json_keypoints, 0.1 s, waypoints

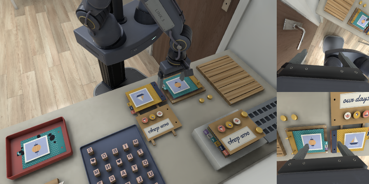R 437 -123 77, 1 0 -100, -35 -94 -1, 98. L 273 270 355, 0 0 -100, 0 -100 0, 110. Base. Camera 677 -570 668, -41 42 -81, 71 70 1
{"right": {"points": [436.2, -123.2, 196.5, 457.8, -67.7, 76.9, 417.1, -178.1, 76.2]}, "left": {"points": [273.3, 269.9, 475.1, 273.0, 204.6, 355.3, 273.0, 334.6, 355.0]}, "base": [0.0, 0.0, 0.000]}

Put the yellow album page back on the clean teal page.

{"right": {"points": [424.6, -159.1, 196.5, 446.1, -103.9, 76.7, 405.2, -214.2, 76.2]}, "left": {"points": [273.3, 269.2, 475.2, 273.2, 204.1, 355.3, 273.2, 334.1, 355.2]}, "base": [-0.2, 0.0, 0.000]}
